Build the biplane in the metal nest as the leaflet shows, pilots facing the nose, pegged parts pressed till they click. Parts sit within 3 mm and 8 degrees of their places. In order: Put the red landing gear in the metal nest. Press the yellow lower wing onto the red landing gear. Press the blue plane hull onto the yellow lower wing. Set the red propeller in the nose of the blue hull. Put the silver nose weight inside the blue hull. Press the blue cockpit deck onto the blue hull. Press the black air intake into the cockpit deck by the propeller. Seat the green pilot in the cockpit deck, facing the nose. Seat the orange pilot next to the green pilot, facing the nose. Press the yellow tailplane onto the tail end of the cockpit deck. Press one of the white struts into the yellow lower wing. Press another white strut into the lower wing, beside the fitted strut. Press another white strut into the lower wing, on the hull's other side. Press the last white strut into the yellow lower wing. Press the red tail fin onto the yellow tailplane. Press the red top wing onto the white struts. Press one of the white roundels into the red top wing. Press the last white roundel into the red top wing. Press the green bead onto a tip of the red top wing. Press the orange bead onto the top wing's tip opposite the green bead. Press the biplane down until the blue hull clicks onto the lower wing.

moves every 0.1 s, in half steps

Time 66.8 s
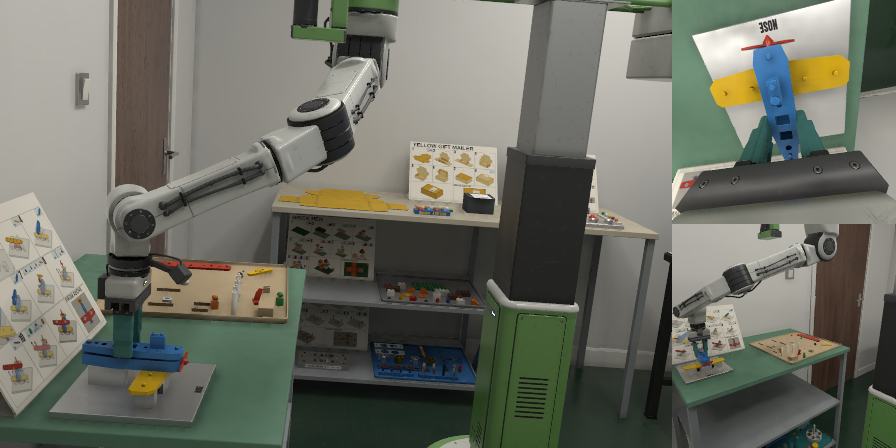C511 R425615528499600500500500400035e497521550

R500512500
R500516500
R500520500501500502500
R500524500
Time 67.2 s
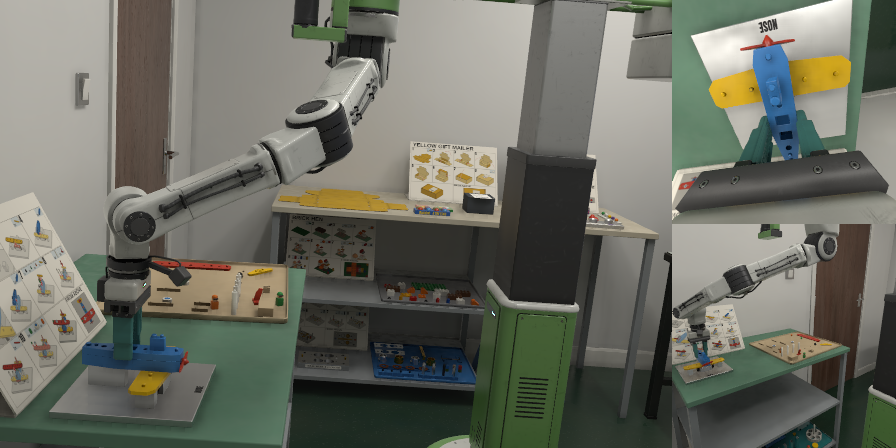C511 R425616528499600501500501400035e496522551

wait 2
R500518500
R500512500
R500506500
R500502500500500500513
R499500498
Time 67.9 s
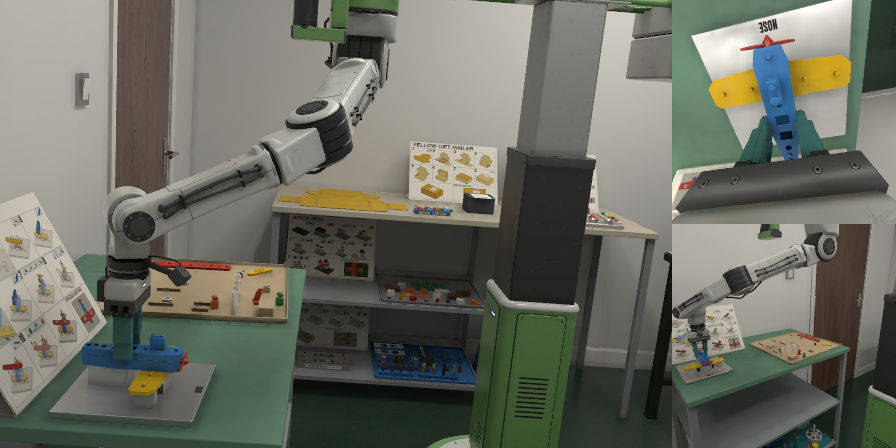C511 R425616528500600501500501400035e496522550

hold
hold
hold
hold
R503498500
